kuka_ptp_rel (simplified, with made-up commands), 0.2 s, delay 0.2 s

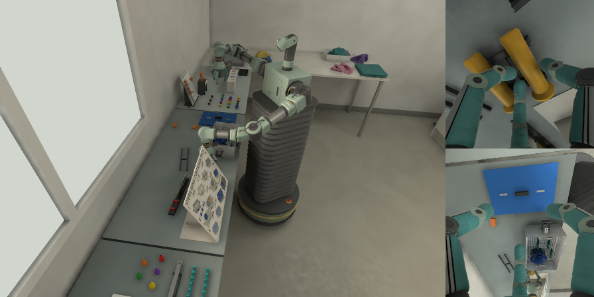R joints 108 84 -84 124 -127 137 56, 322 -421 326, 0 1 -100, -41 91 1, 77, tips 0 -47 146, 41 24 146, -40 23 147. L joints 68 13 -74 50 -144 101 146, 623 136 39, 0 0 -100, -79 61 0, 28, tips 0 39 146, 11 -7 146, -12 -7 146. Torso joints 443. Base. Camera 1007 1300 1143, -30 -72 -63, -93 38 2

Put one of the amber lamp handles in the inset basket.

R: PTP_REL {A1 -0.02, A2 -0.01, A3 -0.01, A4 -0.05, A5 -0.01, A6 -0.02, A7 -0.02}
R: GRIP(77.5)
L: PTP_REL {A1 -0.06, A2 0.03, A3 -0.02, A4 0.06, A5 0.00, A6 -0.05, A7 0.06}
L: GRIP(28.3)
